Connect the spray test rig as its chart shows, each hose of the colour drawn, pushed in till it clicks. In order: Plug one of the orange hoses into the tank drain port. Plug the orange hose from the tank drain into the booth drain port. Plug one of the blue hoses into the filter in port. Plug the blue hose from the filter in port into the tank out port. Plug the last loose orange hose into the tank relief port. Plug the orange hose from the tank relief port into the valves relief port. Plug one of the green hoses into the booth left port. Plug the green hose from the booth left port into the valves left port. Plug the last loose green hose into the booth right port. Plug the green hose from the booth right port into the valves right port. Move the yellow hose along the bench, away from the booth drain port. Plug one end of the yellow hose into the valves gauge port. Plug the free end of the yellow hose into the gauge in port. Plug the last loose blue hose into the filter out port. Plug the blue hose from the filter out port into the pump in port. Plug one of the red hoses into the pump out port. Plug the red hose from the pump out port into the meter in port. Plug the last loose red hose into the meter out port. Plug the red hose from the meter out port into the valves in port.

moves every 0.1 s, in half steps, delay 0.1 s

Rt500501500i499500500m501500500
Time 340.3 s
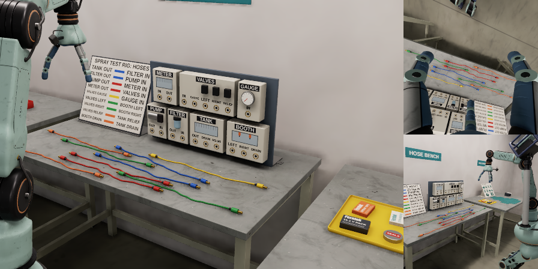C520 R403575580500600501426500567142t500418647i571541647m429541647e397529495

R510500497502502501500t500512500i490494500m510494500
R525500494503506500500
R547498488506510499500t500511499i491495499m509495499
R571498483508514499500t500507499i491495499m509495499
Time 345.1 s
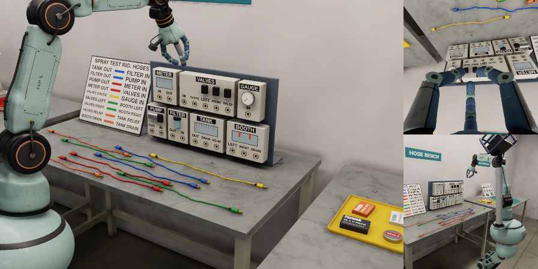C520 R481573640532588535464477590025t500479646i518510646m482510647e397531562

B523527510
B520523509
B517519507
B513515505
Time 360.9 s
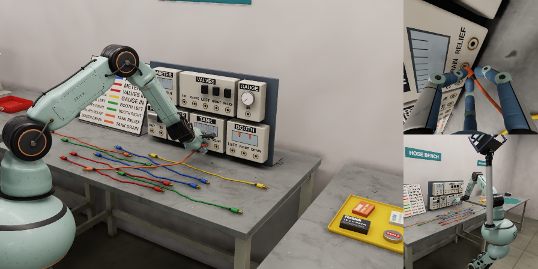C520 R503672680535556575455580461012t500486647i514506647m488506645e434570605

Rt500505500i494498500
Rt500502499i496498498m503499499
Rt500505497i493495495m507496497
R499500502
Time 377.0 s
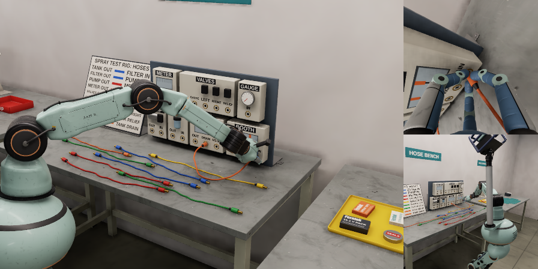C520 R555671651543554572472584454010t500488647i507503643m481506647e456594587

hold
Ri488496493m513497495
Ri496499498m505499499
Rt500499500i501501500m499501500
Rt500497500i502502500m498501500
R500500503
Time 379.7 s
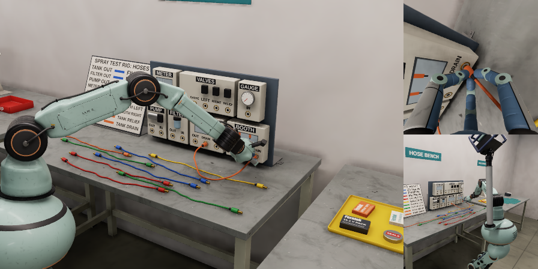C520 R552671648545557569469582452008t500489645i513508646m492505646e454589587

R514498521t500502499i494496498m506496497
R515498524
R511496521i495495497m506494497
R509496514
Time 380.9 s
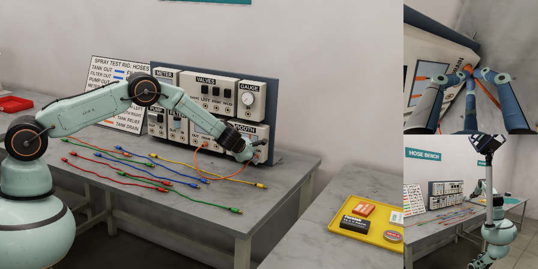C520 R553671649545557569469582452007t500490645i512507646m491505646e454589587

Ri492496496m509495495
R498500499t500499500i495498497m505498497
Rt500493502i501501500m497502500
Rt500489502i505504501m491506501
Rt500490502i506505501m490507501
hold
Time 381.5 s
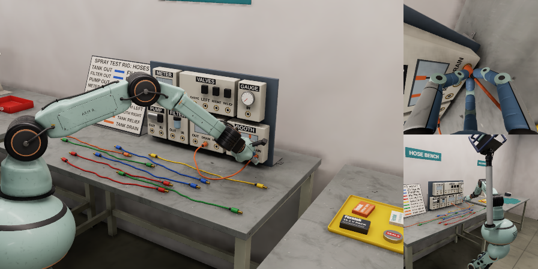C520 R553671649545557569469582452016t500483646i514508646m487507646e454589587

hold
Ri501500500m499501500
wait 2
R500498500
R496488492
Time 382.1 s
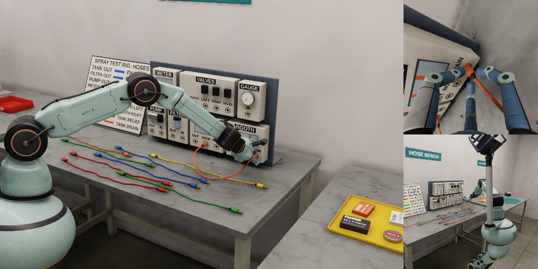C520 R552671649545557569469582452026t500479647i518510646m482511646e454589587

R491476483
R478462466497500500500
R464456452493498502500
R437458457489492504500
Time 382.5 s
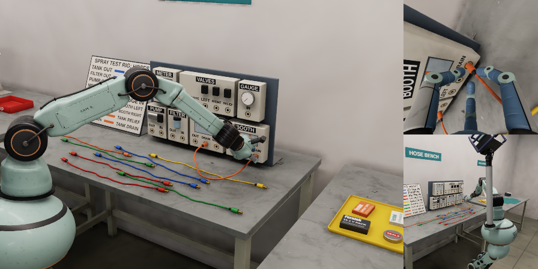C520 R549665644545558568469581451026t500479647i518510646m482511646e451578584

R414468475488486506500
R400486509488478509500
R394500540488472509500
R392508553490470507500
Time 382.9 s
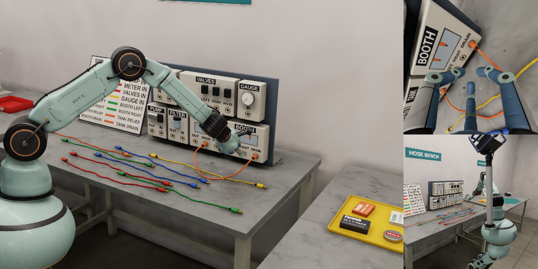C520 R530660641534565568472576441026t500479647i518510646m482511646e442565585

R389508556491468506500
R389508556492468507500
R389508556492466507500
R391508558494464505500
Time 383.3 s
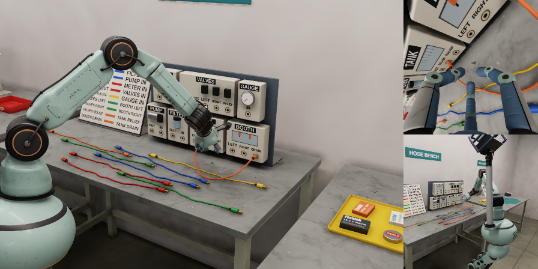C520 R506662653516571569484571431026t500479647i518510646m482511646e435559590

R390508559492464504500
R392508556493464502500
R389508556495462504500
R389508556496462502500
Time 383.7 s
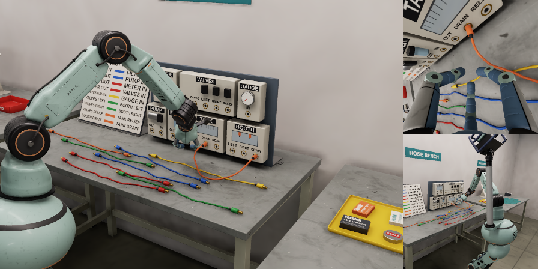C520 R482664666497574567502567426026t500479647i518510646m482511646e428557597

R390508555496462502500
R389508556497460500500
R392508556497460500500
R393508555498460499500
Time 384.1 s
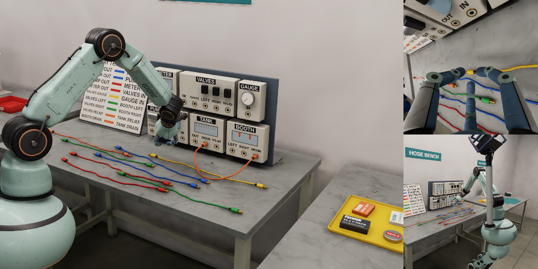C520 R457666678478576561523565427026t500479647i518510646m482511646e422557604

R393508555500460500500
R390508555501458498500
R392510556501458498500
R407518550501464498500
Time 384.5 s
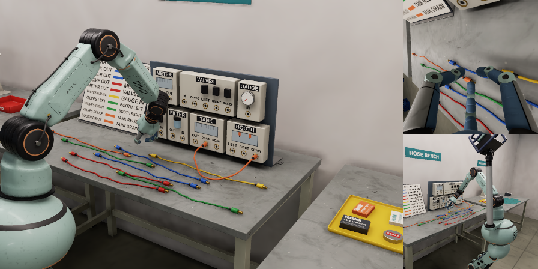C520 R433668690462577551545564438026t500479647i518510646m482511646e415559613

R422528544501468498500
R450530530500478500500
R474526518500488500500
R491514508500494500500
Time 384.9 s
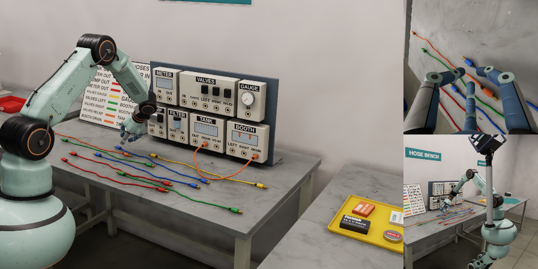C520 R418673698453578542558563448026t500479647i518510646m482511646e413565621

R499506502
hold
hold
R495502506503500502500
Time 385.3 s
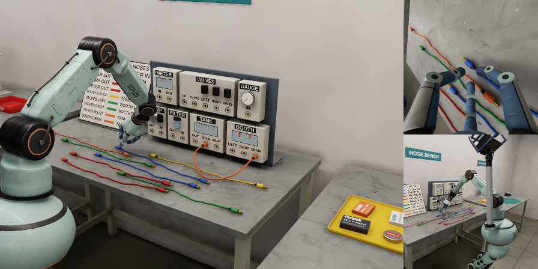C520 R418675698452578541559563449026t500479647i518510646m482511646e413566621

R490506513507500508500
R484510518512500514500
R480514520515502516500
R478518519515502516500
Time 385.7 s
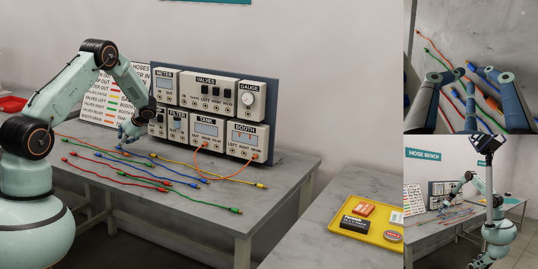C520 R415676702447571546554570453026t500479647i518510646m482511646e415571623

R479522517515500516500
R488522513510500510500
R495522506504500505500
R502516504
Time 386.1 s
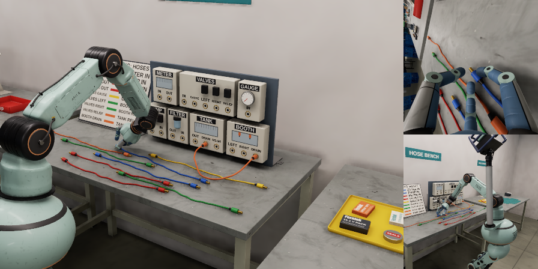C520 R411680705441562552547578459026t500479647i518510646m482511646e417577626

R505510504
R503508502
R502510501
R502508501
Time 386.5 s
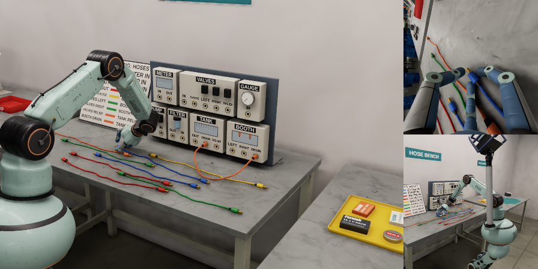C520 R412683706441562552547579460026t500479647i518510646m482510646e418579627

hold
Ri500502501
Rm502502501
Rt500509500i491496501m510497501
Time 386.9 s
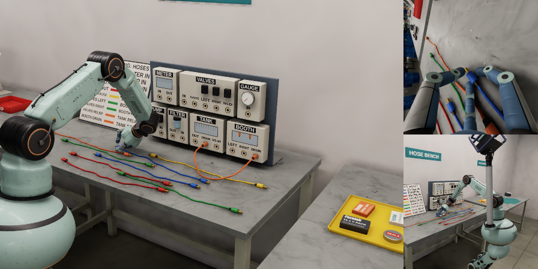C520 R412683706441562552547579459025t500479647i518508646m481509646e418579627

Ri484493494m515494495
Ri485494494m515495494
Ri488498494m511499495
Rt500502499
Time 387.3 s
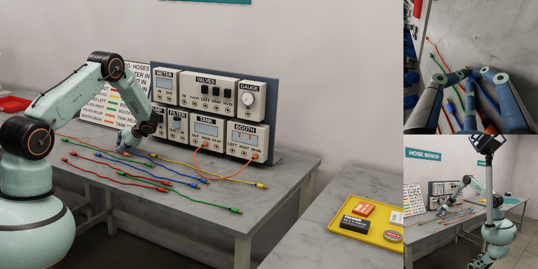C520 R412684706441562552547579460012t500487647i513505646m486505646e418580627

Rt500503499
Rt500504499
hold
hold
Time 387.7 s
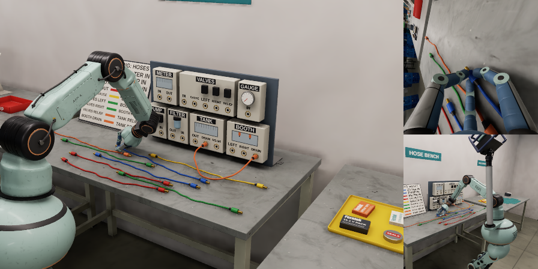C520 R412683706441562552547579460011t500489647i513506646m486507646e418580627

hold
R500498500
R500492500t500498500
R500486500t500498499
R500478500t500497499
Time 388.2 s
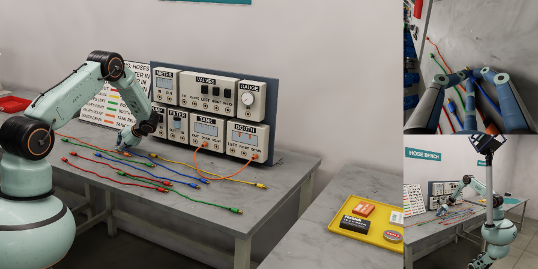C520 R412682706441562552547579460012t500488647i513506646m486507646e417578627

R507468500
R516460499t500501500
R517464501
R513478500
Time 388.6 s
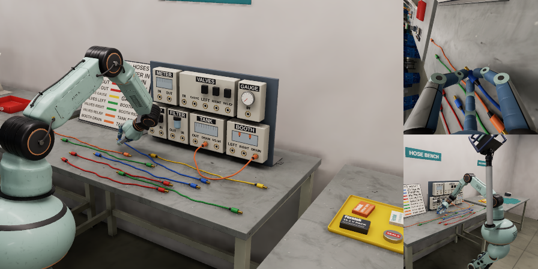C520 R414674706441562552547579460012t500487646i513506646m486507646e417574624

R507488500
hold
hold
hold
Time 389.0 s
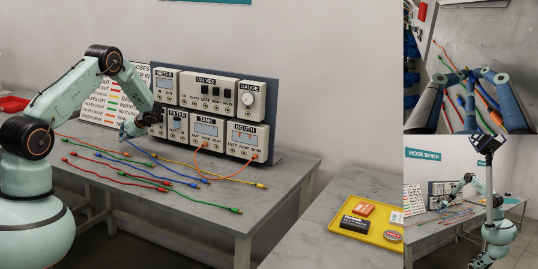C520 R415673706441562552547579460012t500488646i513506646m486507646e417573624

R512500494500510503500
R528498486499522504500
R552496474498540509500
R573494467498558513500
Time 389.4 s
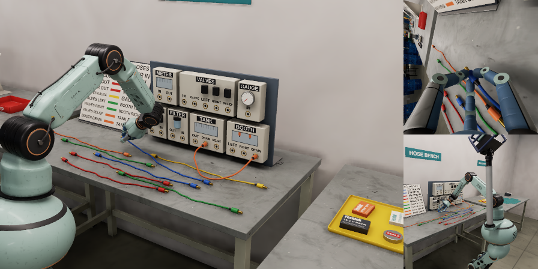C520 R421672703448560561536580452012t500488646i513506646m486507646e419571620

R585490461496568512500
R589490459496570509500
R588492457497568508500
R590492458495566506500
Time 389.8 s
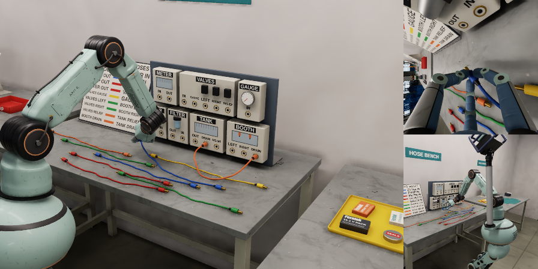C520 R441670695479558579501581441012t500488646i513506646m486507646e421562612

R589492459494564505500
R588492464495562504500
R583494473496558505500
R578498486496554505500
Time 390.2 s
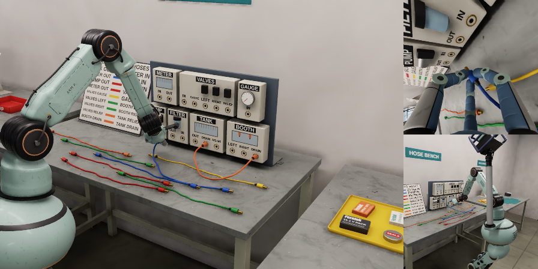C520 R462669687513560579470578445012t500488646i513506646m486507646e420558608

R562506512499544504500
R541512531502532504500
R528514536500522503500
R517508531502514501500
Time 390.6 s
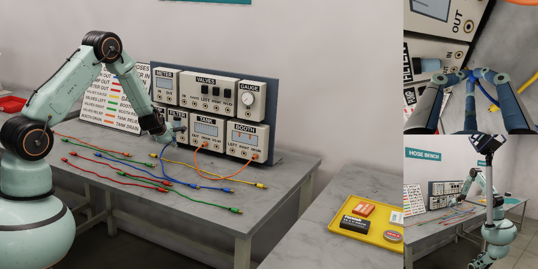C520 R472671691530561573454577455012t500488646i513506646m486507646e420561611

R509504517502508501500
hold
hold
hold
R507498510498500499500
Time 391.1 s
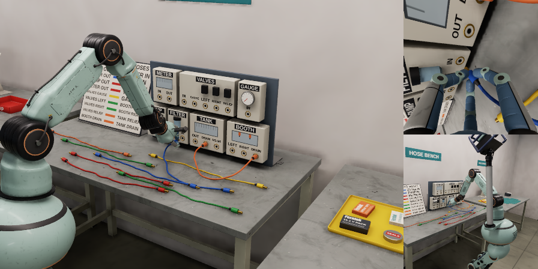C520 R474671693533561572452577457012t500488646i513506646m486507646e420562613

R514498518
R515498519499500502500
R514498518
R509500517
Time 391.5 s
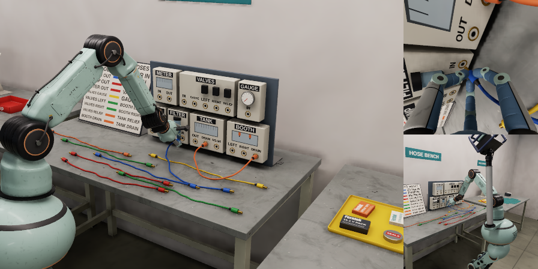C520 R477671696532562572452576457012t500488646i513506646m486507646e420564614

R504504518
R504500515501502498500
R506496509502506497500
R501498508510510493500
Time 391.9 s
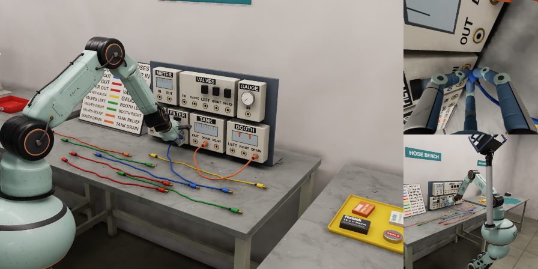C520 R478671700533561572452576457012t500488646i513506646m486507646e420566615

R500504507517514488500
R503506502518504486500
R506504502516490489500
R508500503504482498500
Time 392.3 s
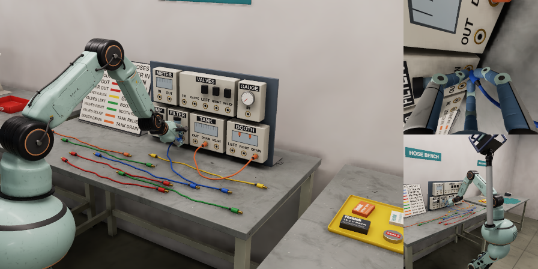C520 R478671700541551576456584468012t500488646i513507646m487508646e421569617

R509496504494484505500
R508494506494498505500
R501498506497510500500
hold
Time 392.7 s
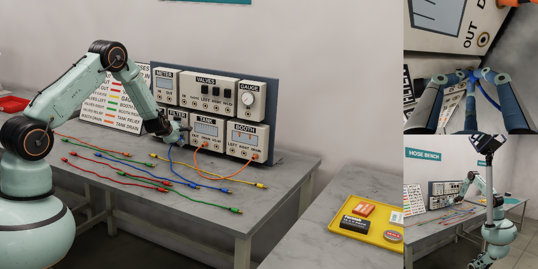C520 R479671700535553577456582463012t500488646i513507646m486508646e422568616

R500500503500504500500
hold
hold
Ri491498496m508498497
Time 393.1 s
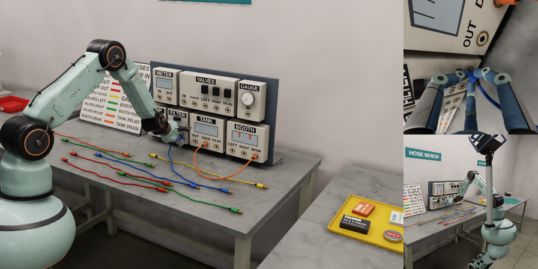C520 R479671700538553576455582464013t500488646i514507646m486508647e421568616

Ri497499499m503499499
R500500500t500499500i501501500m499501500
R498502496499498502500t500498500i501501500m499501500
R494502491
R494504485496498502500
R492502484496498502500
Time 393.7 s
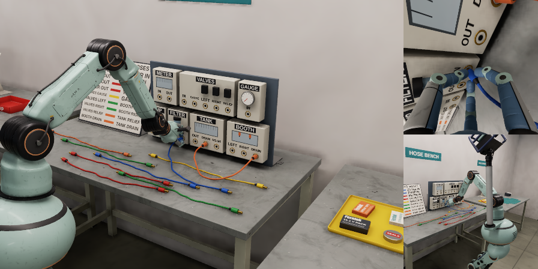C520 R478672699536555575455581462016t500486646i515508647m485509647e421567616

R494500491
Rt500498500i499499500m501499500
Ri499500500
hold
Rt500504500i496498500m504498500
Rm505497500
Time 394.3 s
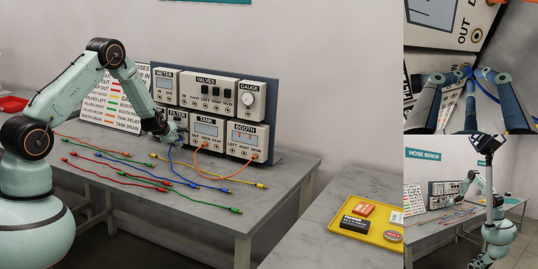C520 R477672698535556575455580462016t500484646i514508646m486508647e421566615

Ri496498500
Rt500504500i495498500m501499500
Rt500502499i496498498m504498498
R500502500t500506497i491495495m509495495
Rt500504497i493496495
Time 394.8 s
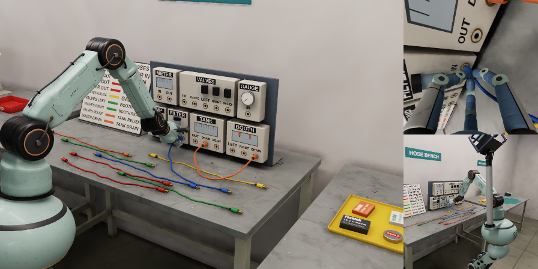C520 R477672697535556575455581462009t500489647i511506647m488507647e421566615

R500498503
R502494507m508496496
R507492510
R514494515
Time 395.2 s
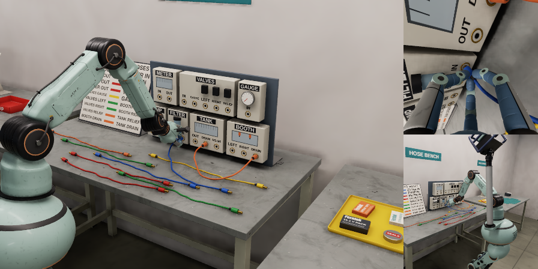C520 R477671698535556575455580461007t500490645i511506646m490507647e421566615

R515498519t500502499m507495496
R513498522t500501500m506494496
R510496520m506493496
R509494514t500501500
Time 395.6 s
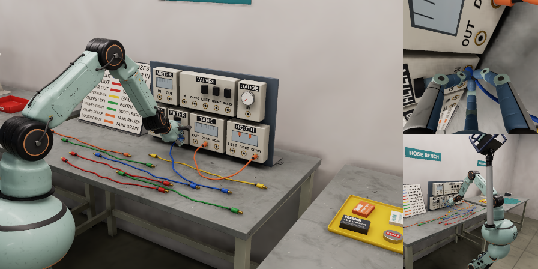C520 R478671700535557575454580461008t500492645i511508646m490509646e421567615

R509498514
R506502512
R500502503
R495502494m507493497
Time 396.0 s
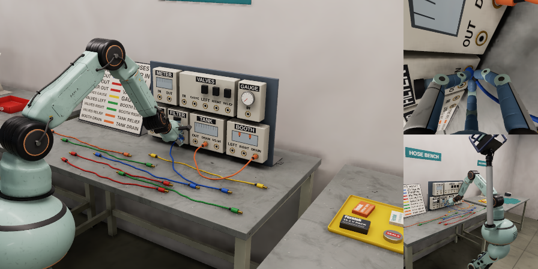C520 R478671700535556575454580461008t500492645i511508646m490509646e421567616

R496500492t500502499i493496497m507495497
hold
R498500496t500503498
Rt500503498i492498496m508498496
